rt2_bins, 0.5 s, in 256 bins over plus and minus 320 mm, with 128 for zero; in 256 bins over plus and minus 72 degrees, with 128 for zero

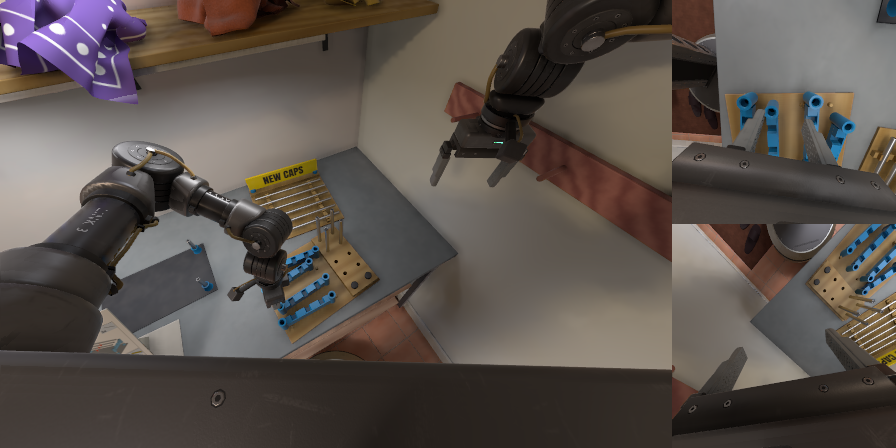R 495 -255 440, 0 0 -100, 0 100 0, 110. L 347 187 112, -5 13 -99, 92 39 0, 52. Base. Head 1 54. Camera 144 2 776, 57 1 -82, 2 -100 0

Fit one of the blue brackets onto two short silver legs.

0 128 128 128 128 128 128 0 121 94 130 116 123 141 133 128 128 128 128 128
